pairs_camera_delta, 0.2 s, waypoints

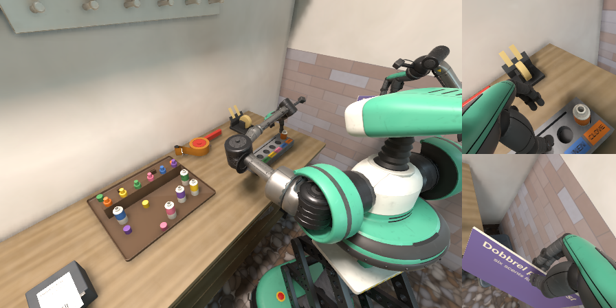R 675 -243 906, -1 77 63, -1 -63 77, 0, tips 16 39 124, 24 52 126, 6 53 125, -10 43 56, -22 42 51. L 239 -138 1089, 21 64 74, 54 55 -63, 50, tips 15 -14 124, 24 -79 126, 6 -79 125, -10 -41 64, -22 -40 56. Base. Camera 717, 2 -77 -63

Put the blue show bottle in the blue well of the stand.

R: position x=+0 y=+0 z=+0 thumb thumb_x=+3 thumb_y=+19 thumb_z=-8 index index_x=-3 index_y=-11 index_z=-4 middle middle_x=-1 middle_y=-8 middle_z=-4 ring ring_x=+0 ring_y=-1 ring_z=+0 little little_x=+0 little_y=+0 little_z=+0 | L: position x=-45 y=+14 z=-32 rotation rx=-1.4 ry=-3.8 rz=-2.5 grip=+1 thumb thumb_x=+0 thumb_y=+1 thumb_z=+0 index index_x=+0 index_y=+0 index_z=+0 middle middle_x=+0 middle_y=+0 middle_z=+0 ring ring_x=+0 ring_y=+0 ring_z=+2 little little_x=+0 little_y=+0 little_z=+2 | base forward=+0 left=+0 turn_left=+0.0
